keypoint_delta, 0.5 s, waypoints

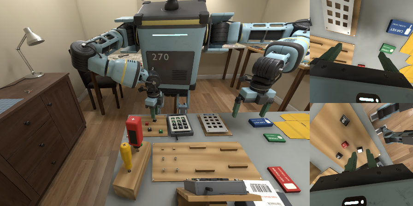R -14 467 621, 2 100 0, 40 -1 92, 28. L 399 383 495, -1 100 -1, 100 1 0, 110. Base. Camera 510, -1 53 85, 100 3 0

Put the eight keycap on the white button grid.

R500521494502500505499500495 L500500500 B500500500
